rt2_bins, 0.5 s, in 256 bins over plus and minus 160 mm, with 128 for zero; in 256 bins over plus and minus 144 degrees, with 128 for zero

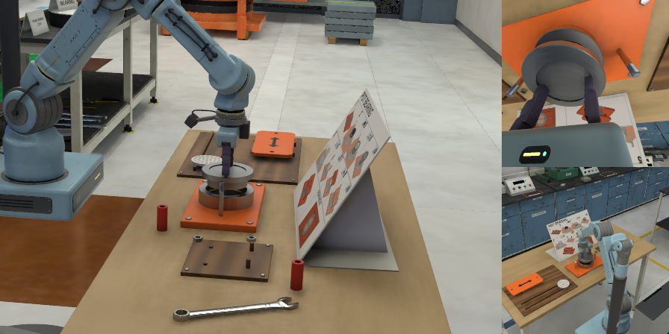R 570 -174 92, 0 0 -100, 0 100 0, 59. Base. Camera 743 -1928 641, -7 95 -30, 100 8 4

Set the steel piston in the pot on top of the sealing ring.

0 127 128 116 128 128 128 0 128 128 128
